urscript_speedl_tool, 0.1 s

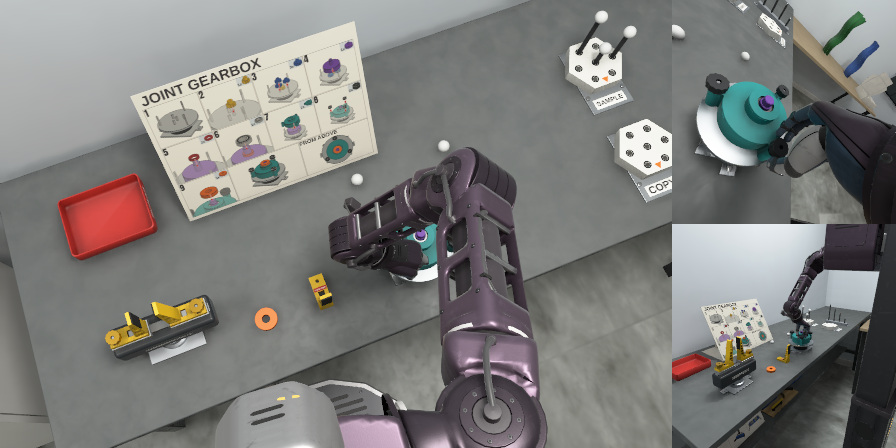R 113 1104 301, 0 100 0, 100 0 2, 31, tips 13 18 104, 20 60 106, 5 61 105, -8 34 56, -18 33 50. Base. Camera 1207, 0 95 32, 100 0 0

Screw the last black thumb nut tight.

speedl(in_tool([-0.004, -0.004, 0.002, 0.07, 0.07, -2.10]), a=5)
rq_move(189)
set_thumb([0.000, 0.000, 0.000])
set_index([0.000, 0.000, 0.000])
set_middle([0.000, 0.000, 0.000])
set_ring([0.000, 0.000, 0.000])
set_little([0.000, 0.000, 0.000])
set_base([0.000, 0.000, 0.00])
